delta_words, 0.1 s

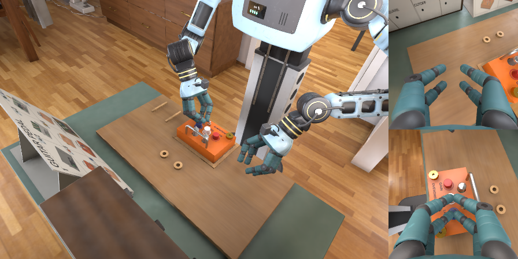R 53 551 605, 34 82 -46, -80 0 -60, 0, tips 18 -6 130, 19 7 130, -19 8 130, -19 -6 130. L 181 544 414, -59 77 -24, -38 0 93, 24, tips 19 20 131, 19 -21 131, -19 -20 131, -19 20 131. Base. Camera 665, 4 71 71, 100 -5 0

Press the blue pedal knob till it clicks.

R left 21 up 18 away 14 tipnear 1 cw 1 open 31t500478502i500521502m500521502r500477502 L right 0i500500500m500500500r500500500 B500500500
